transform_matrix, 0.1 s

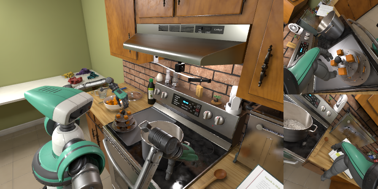R 329 -498 284, 0 0 -100, 100 0 0, 96, tips 15 -12 123, 21 106 124, 4 106 125, -13 107 122, -28 104 102. L 483 228 173, 14 -2 -99, -23 97 -5, 42, tips 16 -18 124, 24 -75 125, 6 -76 125, -10 -40 64, -22 -39 57. Base. Camera -17 -777 784, 51 75 -42, 82 -57 -3
right matrix: 0.000 1.000 -0.001 0.329 1.000 0.000 0.001 -0.498 0.001 -0.001 -1.000 0.284; gripper: 0.096; thumb: 0.015 -0.012 0.123; index: 0.021 0.106 0.124; middle: 0.004 0.106 0.125; ring: -0.013 0.107 0.122; little: -0.028 0.104 0.102
left matrix: -0.964 -0.228 0.137 0.483 -0.232 0.973 -0.016 0.228 -0.130 -0.047 -0.990 0.173; gripper: 0.042; thumb: 0.016 -0.018 0.124; index: 0.024 -0.075 0.125; middle: 0.006 -0.076 0.125; ring: -0.010 -0.040 0.064; little: -0.022 -0.039 0.057
base: 0.000 0.000 0.000

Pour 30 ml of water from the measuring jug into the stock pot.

right matrix: 0.000 1.000 -0.001 0.329 1.000 0.000 0.000 -0.497 0.000 -0.001 -1.000 0.284
left matrix: -0.952 -0.041 0.303 0.495 -0.068 0.994 -0.081 0.263 -0.298 -0.097 -0.950 0.172; index: 0.024 -0.076 0.125; ring: -0.010 -0.040 0.065; little: -0.021 -0.039 0.059
